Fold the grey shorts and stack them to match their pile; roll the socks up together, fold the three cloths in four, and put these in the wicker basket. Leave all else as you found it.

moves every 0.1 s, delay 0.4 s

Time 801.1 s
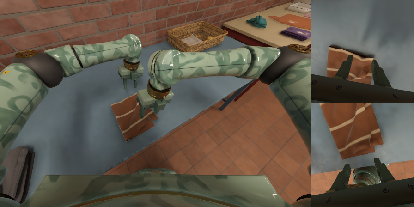C556 R491593304476597494587524542057e576540309 L464605352480597490584522549045e420543310 E500556

R476508488507497496500 L481501478500500493500
R476509488507498496500 L482503477500500494500
R476509488507498495500 L483505476500500493500
R478508488506498496500 L484506478500500494500
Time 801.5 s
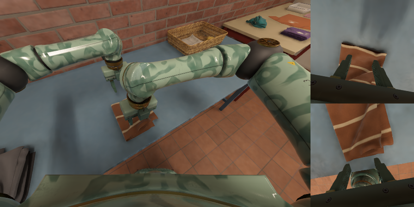C556 R480597300487599501588512546057e559537311 L455600344496599489586509551050e401542303 E500556

R486505492504499498500 L490504486500500496500
L497501495499500499503
L501500499499500500500
hold
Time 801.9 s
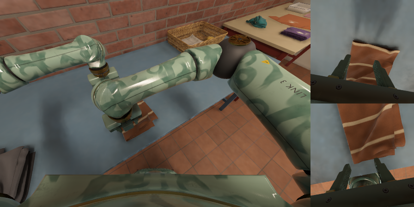C556 R470601295494599510587500550057e541535309 L446602334506599490586499551055e387545293 E500556

R499499499
hold
hold
hold
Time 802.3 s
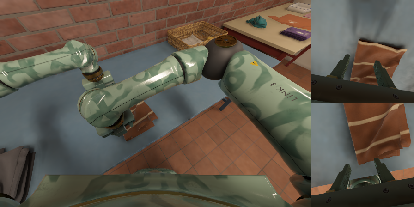C556 R466603293496599514586497551057e536535307 L444603331510599490586497551058e383546289 E500556

hold
hold
R502500500
hold
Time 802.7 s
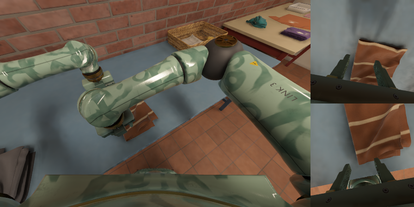C556 R466602293496599514586497551057e536535307 L444603331510599489586497551058e383546289 E500556

hold
hold
R497508502 L502508495
R495516504 L503516491
R494519504 L503519491
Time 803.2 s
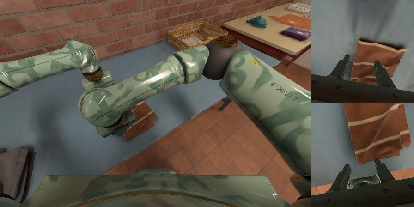C556 R466603293496599514586497551057e536535308 L444603331510599489586497551058e383546289 E500556

R495519504 L503518492
R496518504e497518498 L502517493
R498517502 L502517494
R498516502 L501517496
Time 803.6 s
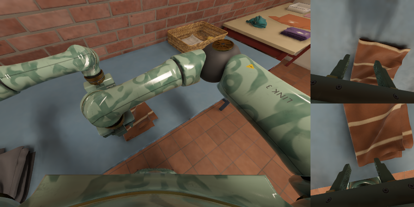C556 R465607294496599513586497551057e535539307 L445607328510599489586497551058e383549289 E500556

R498515501 L501516498
R499515500 L500515498
R500514500 L500513499
R500508499 L500508499
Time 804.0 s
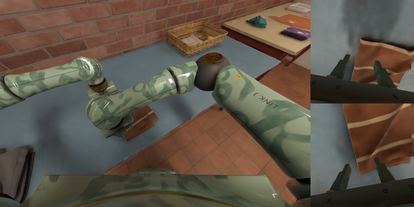C556 R464614296496599513586497551057e534544306 L445614326510599489586497551058e383552288 E500556

hold
hold
hold
R500501500 L500501500
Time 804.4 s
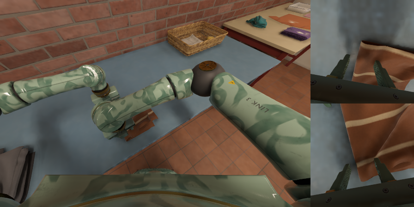C556 R463621296496599513586497551057e533549305 L446621325510599489586497551058e383555287 E500556

R500502500 L500502500
hold
hold
hold
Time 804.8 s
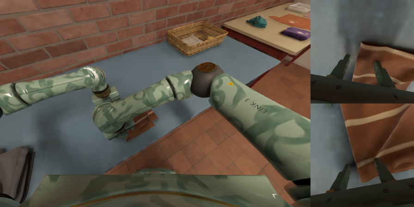C556 R463621296496599514586497551057e533549305 L446621325510599490586497551058e383556287 E500556

hold
R500501500 L501501499
R500502500
L500501500
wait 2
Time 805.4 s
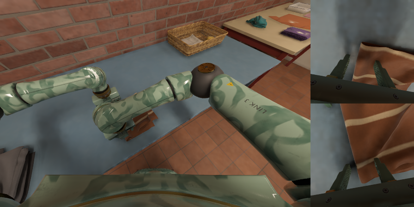C556 R463622296496599514586497551057e533550305 L446622325510599490586497551058e384556287 E500556

L500501499
L500502499
L500502500
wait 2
R502501500500500500492 L501502500500500500491
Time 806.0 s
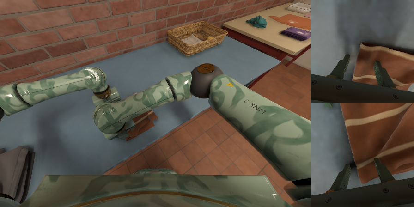C556 R463622296496599514586496551057e533550305 L446623325510599490586496551058e384556287 E500556

R503501501500500500484 L502502501500500501483
R503501502 L503502501
R503501502500500500490 L503502501499500500490
R503501502500500500490 L503502502499500500490
R503501502500500501490 L503502502500500500490
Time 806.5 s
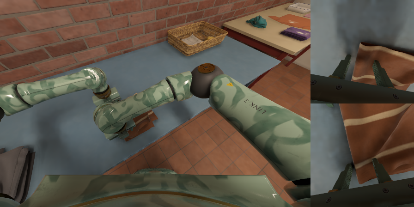C556 R463622297496599514586496551041e533550305 L446623326511599490586496551042e383556287 E500556

R504501502500500501490 L503502501500500501490
R504501502500500500490 L503502501499500501490
R504502502 L503502502
R504502502499500500493 L503502502500500500493
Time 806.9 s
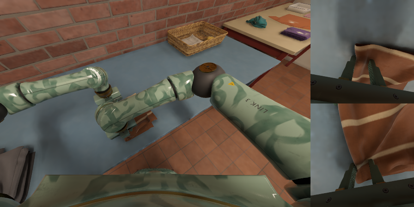C556 R464622297496599514586496551023e534550306 L447623327510599490586496551023e385557288 E500556

R504502502499500500493 L503502502
R504502501500500500494 L503502502500500500494
R504502502500500499494 L503502502500500500494
R504502502500500499495 L503502502500500500494
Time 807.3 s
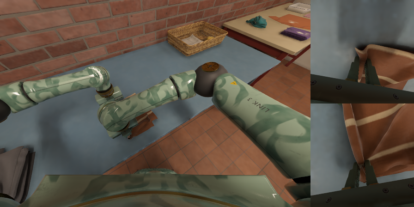C556 R466622298495599514586497551012e536550306 L449622327510599489586497551012e386557290 E500556

R503502501500500500495 L502502502
hold
hold
hold
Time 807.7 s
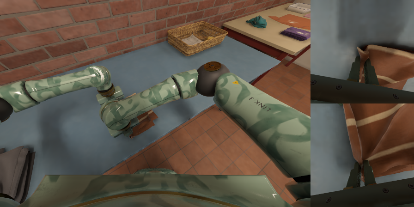C556 R467622299496599514586497551009e537550307 L450622328510599489586497551011e387557290 E500556

R502493501501500497500 L501493501502500498500
R503484501503500494500 L502483502503500495500
R503479501503500494500 L502478502504500495500
R503479501503500494500 L503477502503500495500
R504480502503500495500 L504478502503500495500
